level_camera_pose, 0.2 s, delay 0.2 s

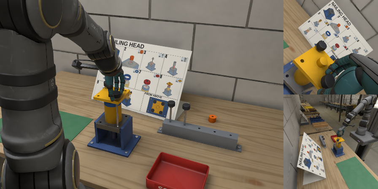R -80 383 718, -1 100 -1, 33 1 94, 31, tips 13 17 105, 20 61 105, 5 61 106. Base. Camera 605, 0 47 88, 100 0 0
R480596430499600499533501594031t500500500i500500500m500500500 B500500500

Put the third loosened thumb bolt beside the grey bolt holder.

R481595430500600500588500548032
